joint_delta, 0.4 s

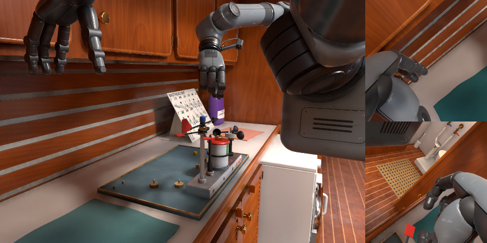R joints 117 79 -89 138 148 -52 -50, 324 -24 314, 2 1 -100, -43 90 0, 18, tips 17 23 108, 26 70 109, 6 44 75, -13 40 67. L joints 61 138 -39 141 114 -54 35, 428 335 397, 1 0 -100, -100 0 -1, 96, tips 17 13 122, 29 -106 123, 6 -107 125, -18 -107 121. Torso joints 762. Base. Camera 48 630 390, 49 -85 -20, -87 -50 -1

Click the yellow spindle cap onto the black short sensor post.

R410580444424474425351499t501500500i500500500m500500500r500500499 L500501498500500501499500 B500500500
